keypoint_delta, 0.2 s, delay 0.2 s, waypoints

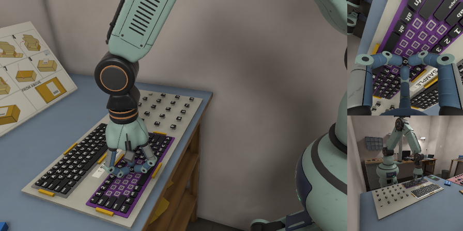R -110 419 441, -1 100 0, -96 -1 29, 13, tips 0 -14 133, 13 7 132, -13 7 132. Base. Camera 435, -1 52 85, 100 2 0

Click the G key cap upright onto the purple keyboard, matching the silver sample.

R500500501496499501505499498t500500500i500500500m501500500 B500500500
